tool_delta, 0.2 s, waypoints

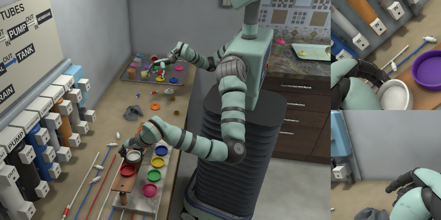R -55 666 1220, -27 62 -74, -94 0 35, 47, tips 13 -2 104, 13 80 105, 5 37 62. L -122 743 724, 3 99 12, 99 -1 -15, 52, tips 13 -7 104, 20 -71 105, 5 -71 105. Base. Camera 1727, 0 59 81, 100 0 0

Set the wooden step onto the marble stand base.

R500500500500500500501t500500500i500501500m500500500 L499500504500503500485t502466492i498516498m500518496 B500500500
